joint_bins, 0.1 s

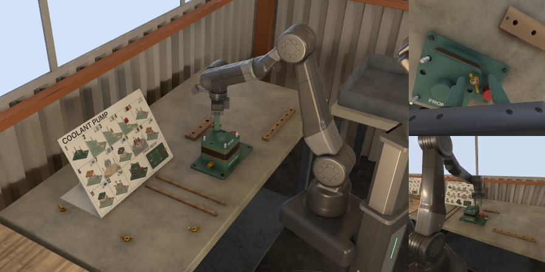R joints -20 32 85 0 64 -28, 540 102 129, 0 0 -100, 74 -67 0, 40. Torso joints 444. Base. Camera -679 1226 1169, 63 -55 -55, -65 -76 1

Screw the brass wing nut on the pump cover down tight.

128 132 122 128 130 128 92 128 128 128 128
